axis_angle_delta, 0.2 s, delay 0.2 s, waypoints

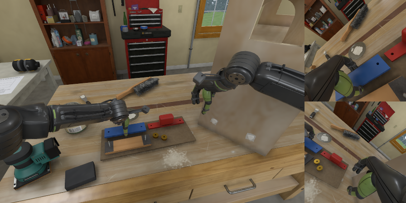R 502 -290 212, 0 1 -100, 100 2 0, 46, tips 15 17 124, 24 78 125, 6 77 125, -10 40 66, -22 39 60. L 614 5 38, 0 1 -100, -100 -3 0, 49, tips 15 -15 124, 24 -78 126, 6 -78 125, -10 -42 56, -22 -41 51. Base. Head -12 36. Camera 110 -20 556, 79 -17 -59, -21 -98 0

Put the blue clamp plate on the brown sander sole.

right position: 0.0 0.0 0.0; rotation: -0.11 -0.31 -0.95 0.5; gripper: 4.6; thumb: 0.0 0.0 0.0; index: 0.0 0.0 0.0; middle: 0.0 0.0 0.0; ring: 0.1 0.0 0.0; little: 0.1 0.0 0.0
left position: -1.5 -0.3 5.2; rotation: -0.73 -0.65 0.20 0.2; gripper: 3.4; thumb: 0.1 -2.3 -0.4; index: -0.1 1.2 -0.1; middle: 0.0 1.1 -0.2; ring: 0.0 0.0 0.0; little: 0.0 0.0 0.0
base: 0.0 0.0 0.0
